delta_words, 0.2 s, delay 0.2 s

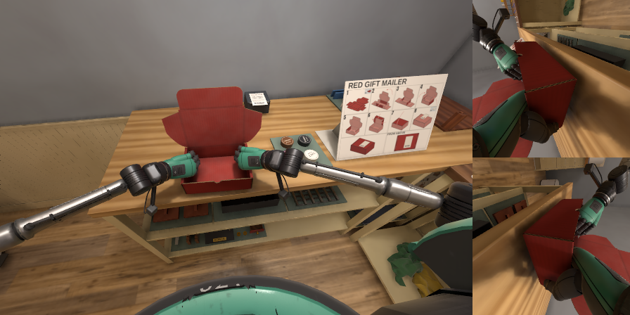R 39 493 432, -3 61 79, -99 7 -9, 5, tips 15 37 124, 21 57 125, 4 57 124, -12 56 121, -27 56 109. L -178 497 407, -16 57 81, -99 -10 -12, 4, tips 15 -37 124, 21 -56 123, 3 -55 125, -13 -54 121, -28 -56 109. Base. Head -9 47. Camera 546, 0 75 66, 100 0 0

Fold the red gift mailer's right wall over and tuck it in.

R left 3 up 1 near 2 tipaway 0 close 5t503528488i499485493m500496498r500498499l500499500 L left 2 up 1 near 2 tipaway 0 close 4t504471486i500507497m501509496r500503499l500500500 B518462501
